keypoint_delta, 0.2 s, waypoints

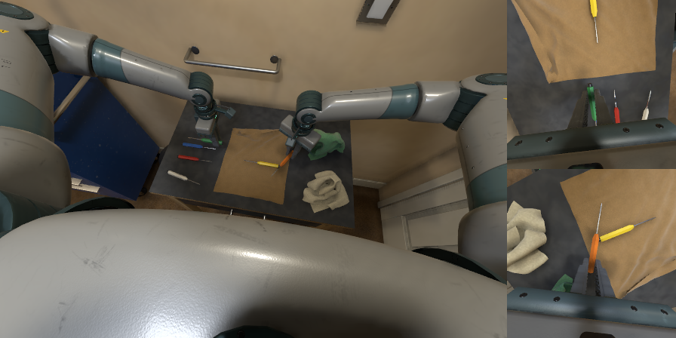R 151 652 360, 0 100 0, -75 -1 66, 14. L -148 639 412, 0 100 0, -19 0 -98, 14. Base. Camera 1471, 0 91 41, 100 0 0

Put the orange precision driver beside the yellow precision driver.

R486500489486500506513500493 L500500500503500514498500486 B500500500
